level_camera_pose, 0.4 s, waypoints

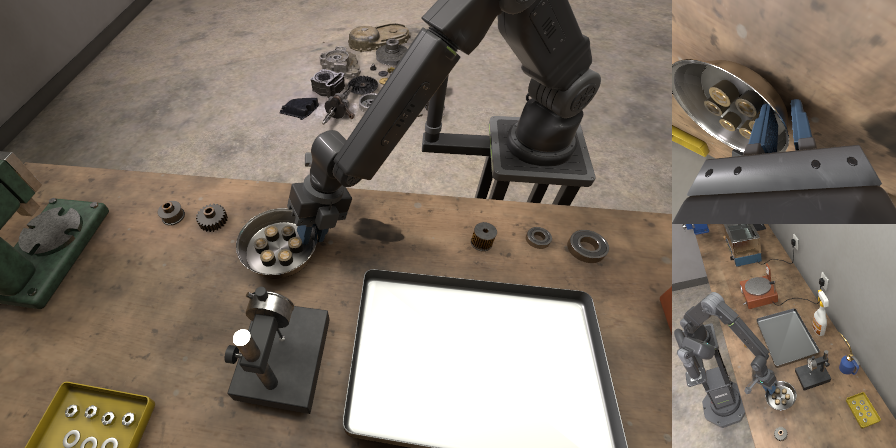R -93 602 461, -31 94 -12, 87 33 37, 20. Camera 628, -6 78 62, 100 8 0
R477650365469594488587533537020

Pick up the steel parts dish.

R477650365470594488587533537000
